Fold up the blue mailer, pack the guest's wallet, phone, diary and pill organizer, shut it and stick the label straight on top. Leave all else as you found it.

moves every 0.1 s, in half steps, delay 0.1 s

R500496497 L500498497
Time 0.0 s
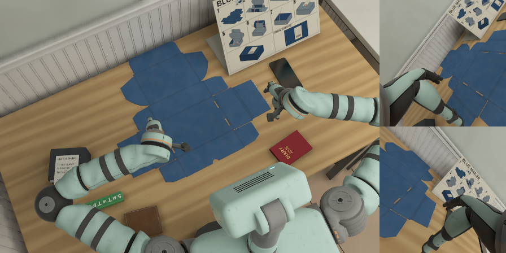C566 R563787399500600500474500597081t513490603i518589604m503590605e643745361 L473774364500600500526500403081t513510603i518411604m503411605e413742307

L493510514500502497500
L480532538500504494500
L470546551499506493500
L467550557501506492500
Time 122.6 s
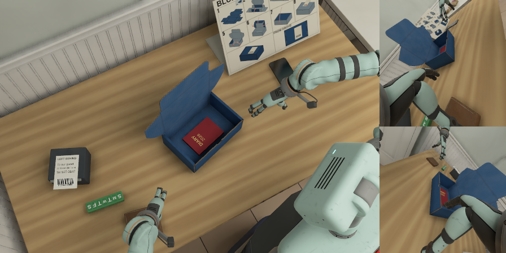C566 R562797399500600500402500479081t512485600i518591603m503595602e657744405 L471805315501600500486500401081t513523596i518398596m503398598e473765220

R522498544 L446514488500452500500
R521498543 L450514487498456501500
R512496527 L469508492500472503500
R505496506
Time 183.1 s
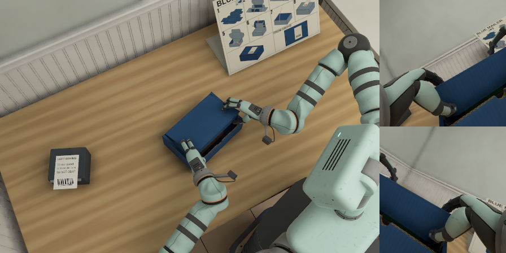C566 R530801396436576508442444559047t513511605i517569606m503573606e620748424 L500801366493576565558556441049t513490604i517430606m503427605e477783260

R508494488478502471500t500498500i500502500m500501500e495462497 L511494491470498481500t500501500i500498500
R508496488477502473500t500497500i500503500m500501500 L511496491471498478500t500502500i500497500m500498500
R508498491477502473500t500497500i500503500m500501500 L511496491472498476500t500502500i500497500m500499499
R506502492477500473500t500492500i500506500m500504500 L509502492472498476500t500508500i500494500m500495500
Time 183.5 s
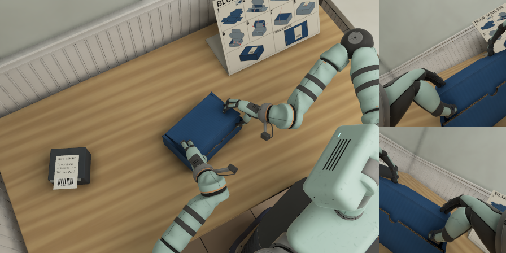C566 R532801393453588496434467568052t513509605i518571606m503577606e620741424 L502801364504588547566533433053t513491604i517428606m503423605e474777265

R506506495478500474500t500488500i500510500m500508500 L506506495475500479500t500512500i500490500m500490500
R505510496482500479500m500508499 L505510496479500481500i500492500m500490500
R503514497484500482500m499507499 L503512497481500484500
R502514499488500486500m499505499 L502512499487500488500m500498500
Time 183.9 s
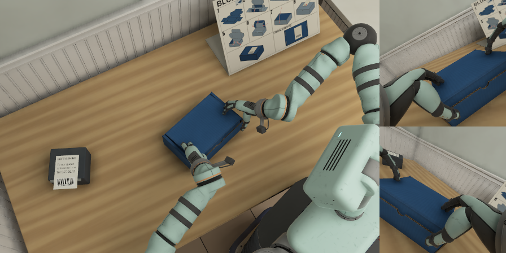C566 R534803392470593482430491571072t513498605i518581606m504584605e619735423 L503803362519593530570509429072t513501604i517419606m503414605e472772269

R502512499492500494500 L500512500
R502510499m499501500 L502510499499500498500m500501500
R502506499500500500500 Lm500501500
R503498500m499499501 L502498499m499502500
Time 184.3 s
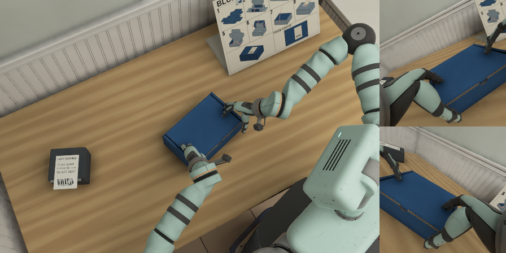C566 R534806391475594476430500571076t513496605i518582606m504588604e619735423 L504806362524594525570501429076t513503604i517418606m504412605e472772269

R507476502m499498501e507476496 L498476494m499503501
R511454504m499497501 L495454488m499504501
R515444503m500496501 L499442483
R515448503m500495500 L500448484m500503500
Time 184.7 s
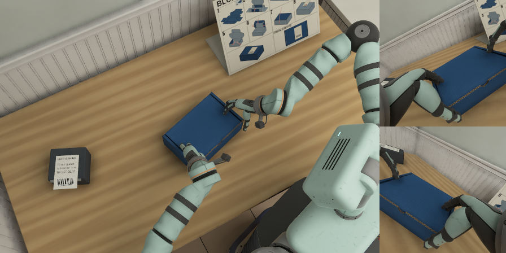C566 R535801392475594476430500571076t513496605i518582606m503587605e621731422 L503801361524594524570500429075t513503604i517418606m503414605e471768268

R510468499 L499468493
hold
hold
R500498500
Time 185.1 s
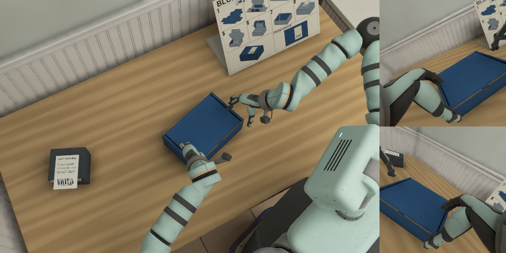C566 R537795392475594476430500571073t513496605i518582606m503582605e625726421 L503794359524594524570500429074t513503604i517418606m503417605e470763267

R502496499
hold
R502496499 L502496496
R501496502 L502496496
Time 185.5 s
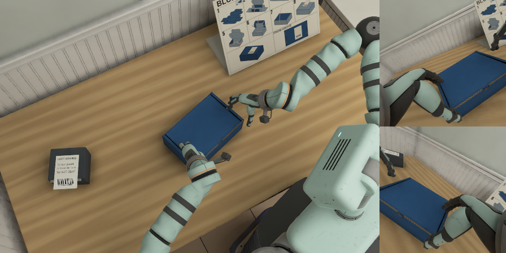C566 R537795393475594476430500571073t513496605i518582606m503582605e625726421 L502795359524594524570500429074t513504604i517418606m503417605e470763267

hold
hold
R506498500502500499500m500499500 L495496494t500498500i500499500
R519498513505500496500t500505500i500495500m500493500 L469496469505504506500t500493500i500505500m500506500
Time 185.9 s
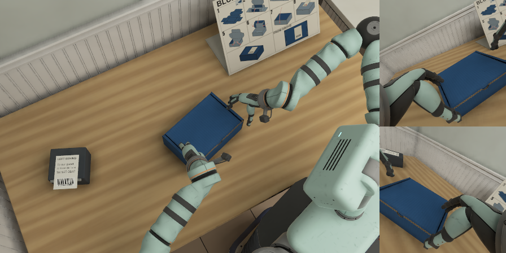C566 R537794393475594476430500571073t513496605i518582606m503582605e625726421 L502794358524594524570500429074t513504604i517418606m503417605e470763267

R533498524508500494500t500511500i500489500m500488500 L441494445510508515500t500487500i500510500m500512500
R540500529508500491500t500511500m500488500 L429492435513510518500t500487500i500510499m500512500
R541500530509500489500t500510499i500490499m500488500 L426494434513508518500t500488500i500509499m500512500
R540500532511500491500t500510500i500490500m500490500 L426494434513508518500t500488500i500510500m500512500
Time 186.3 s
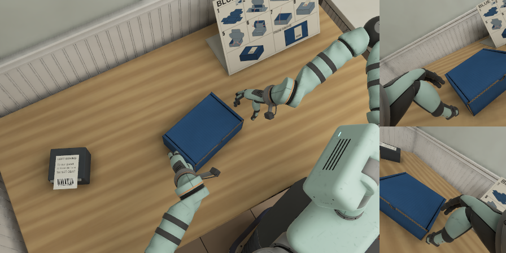C566 R543795398480596480430500571055t513505605i518573606m503572605e631725421 L490794349517594529566511426054t513493604i517426606m503427605e472759248

R540502535508500491500t500509500i500495500m500495500 L427494436513508518500t500491500i500512500m500511500
R540502535509500489500t500504500i500495500m500496500 L427494436514508517500t500497500i500507500m500505500e543428421
R541500533511500491500t500503500i500497500e529492494 L426494437514508517500t500498500i500505500m500504500e545422441
R541500533509500489500t500502500i500496500 L424494436514508517500t500498500
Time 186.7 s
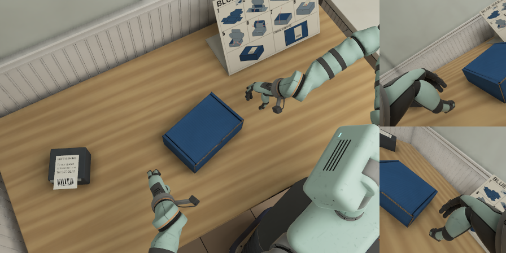C566 R552796406487598487430500571037t513515605i518565605m503563605e639725420 L473793335506592538559528424031t513482604i517438605m503439605e480745227

R537500531508500491500t501513498i500490499m500495499 L429492437514508517500t501486497i500509498m500506498
R529502522508500494500t500502500i500498500m500499500 L450496453510506512500t500499500i500501500m500501500
R520500514505500496500t500499500i500502500m500501500 L471498469504504507500t500501500
R516498513505502496500 L478498477502504506500i500497501
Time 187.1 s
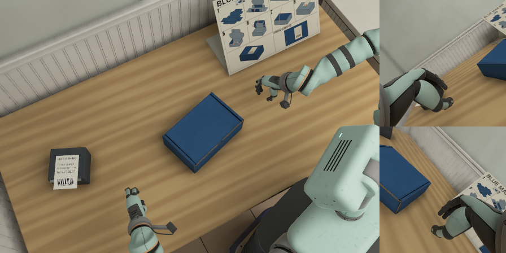C566 R560796412493600493430500571024t513522604i518557605m503560605e646724418 L458792323498588547550541424019t513475603i517444604m503443604e488732220

R515498511 L479498476505504506500
R515498511503500497500 L477496473505502506500
R519498513503500495500 L470494468506502508500
R528500521506500492500 L451492452509506514500
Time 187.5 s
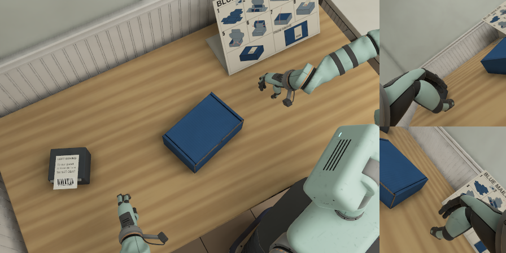C566 R563797416495600496430500572032t513517604i518562605m503562605e649724418 L452792318496587549546546424026t513480604i517441605m503442605e490735217

R532500525508500494500 L443494446510506515500
R520498514505500496500 L467496467
R507498505
L503498500
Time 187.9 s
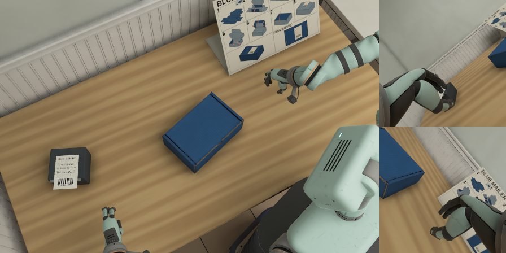C566 R569797420500600500430500572032t513517604i518562605m503562605e653724416 L441791309491583555539554425026t513480604i517441605m503442605e493745211

hold
hold
hold
B502505493
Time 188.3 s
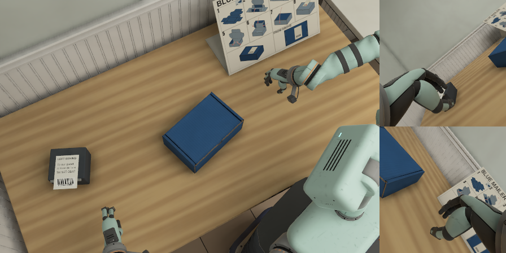C566 R569797420500600500430500572032t513517604i518562605m503562605e653724416 L441791309491583555539553425026t513480604i517441605m503442605e493745211

B507515477
L497498497500502500500 B513526460
B517533450
B518536447
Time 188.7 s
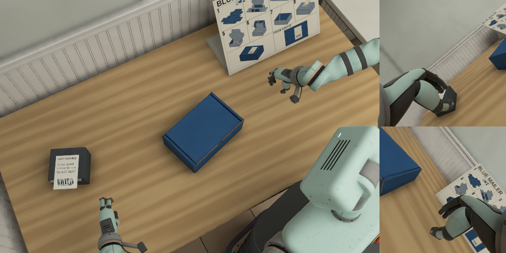C566 R572797420499600500435500576032t513517604i518562605m503562605e655724410 L438790318494583555533554422026t513480604i517441605m503442605e481745216

B516532452
B511523465
B505510484
hold
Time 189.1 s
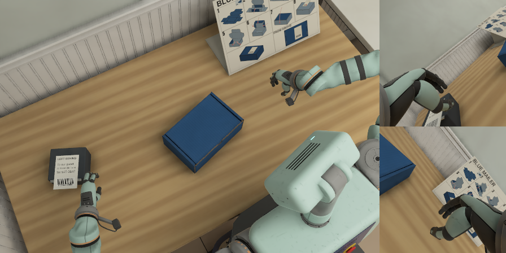C566 R573797419501600500446500584032t513517604i518562605m503562605e657724397 L425792337503583555523553419026t513480604i517441605m503442605e457745230

hold
hold
hold
hold
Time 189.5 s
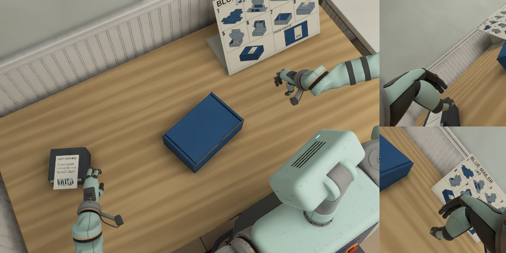C566 R576797419500600500447500585032t513517604i518562605m503562605e657724397 L428791338502583555522553418026t513480604i517441605m503442605e456745230

hold
hold
hold
L466494479508504506500
